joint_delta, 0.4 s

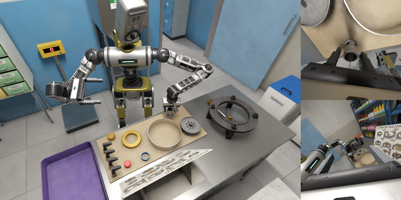R joints 45 36 -10 105 -57 80 -22, 410 -118 402, -6 99 -10, 96 3 -28, 110. L joints 32 73 -52 135 -107 92 55, 254 270 64, -15 0 -99, -5 -100 0, 59. Torso joints 471. Base. Camera 1018 111 946, -70 2 -71, 4 100 -1

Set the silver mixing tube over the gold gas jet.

L500500500500499500500442 B500500500
